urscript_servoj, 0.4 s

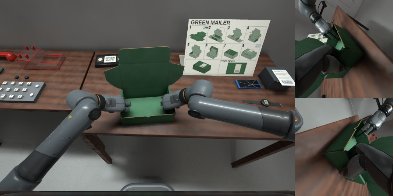R joints 36 62 -67 117 53 -37 -38, 507 -110 34, 44 -8 -89, -7 99 -13, 6, tips 17 32 123, 24 54 123, 6 53 125, -14 44 56. L joints -2 36 -26 123 45 -58 -56, 483 133 46, 43 3 -90, -13 99 -2, 7, tips 17 -50 122, 26 -75 124, 6 -72 124, -14 -43 55. Torso joints 674. Base. Head 0 54. Camera 120 -1 639, 58 0 -81, 0 -100 0
servoj([0.6322, 1.0793, -1.1730, 2.0490, 0.9251, -0.6466, -0.6643]) # right
rq_move(240) # right
set_thumb([0.017, 0.032, 0.123]) # right
set_index([0.024, 0.054, 0.123]) # right
set_middle([0.006, 0.053, 0.125]) # right
set_ring([-0.014, 0.044, 0.056]) # right
servoj([-0.0315, 0.6286, -0.4451, 2.1418, 0.7832, -1.0199, -0.9692]) # left
rq_move(236) # left
set_thumb([0.017, -0.050, 0.122]) # left
set_index([0.026, -0.075, 0.124]) # left
set_middle([0.006, -0.072, 0.124]) # left
set_ring([-0.014, -0.043, 0.055]) # left
set_torso([0.674])
set_base([0.000, 0.000, 0.0000])
set_head([0.0005, 0.9493])

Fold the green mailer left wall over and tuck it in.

servoj([0.6330, 1.0704, -1.1795, 2.0331, 0.9423, -0.6393, -0.6739]) # right
rq_move(255) # right
set_thumb([0.020, 0.048, 0.119]) # right
set_middle([0.006, 0.051, 0.123]) # right
set_ring([-0.013, 0.043, 0.057]) # right
servoj([-0.0256, 0.6186, -0.4723, 2.1003, 0.7574, -1.0060, -0.9768]) # left
rq_move(255) # left
set_thumb([0.018, -0.056, 0.121]) # left
set_index([0.027, -0.076, 0.124]) # left
set_middle([0.006, -0.069, 0.124]) # left
set_ring([-0.014, -0.043, 0.056]) # left
set_torso([0.673])
set_head([-0.0012, 0.9495])
